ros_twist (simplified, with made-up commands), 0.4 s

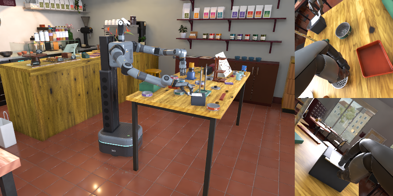R 803 -389 86, 55 6 -83, 83 11 55, 10, tips 16 33 124, 24 58 126, 6 60 125, -14 60 121. L 668 79 134, 2 21 -98, -24 95 20, 0, tips 16 -40 123, 24 -51 124, 6 -51 124, -13 -52 121. Base. Camera 968 -2116 615, -27 91 -32, 96 29 0

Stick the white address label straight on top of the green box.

right_twist: {linear: {x: -0.001, y: 0.000, z: 0.008}, angular: {x: 0.00, y: 0.00, z: 0.00}}
right_gripper: {position: 0.000}
right_thumb: {thumb_x: 0.000, thumb_y: 0.012, thumb_z: 0.000}
right_index: {index_x: 0.002, index_y: 0.005, index_z: -0.002}
right_middle: {middle_x: 0.000, middle_y: -0.003, middle_z: 0.000}
right_ring: {ring_x: 0.001, ring_y: -0.014, ring_z: 0.000}
left_twist: {linear: {x: 0.000, y: 0.000, z: 0.000}, angular: {x: 0.00, y: 0.00, z: 0.00}}
left_gripper: {position: 0.000}
left_thumb: {thumb_x: 0.000, thumb_y: 0.000, thumb_z: 0.000}
left_index: {index_x: 0.000, index_y: 0.000, index_z: 0.002}
left_middle: {middle_x: 0.000, middle_y: 0.000, middle_z: 0.000}
left_ring: {ring_x: 0.000, ring_y: 0.000, ring_z: 0.000}
cmd_vel: {linear: {x: 0.000, y: 0.000}, angular: {z: 0.000}}
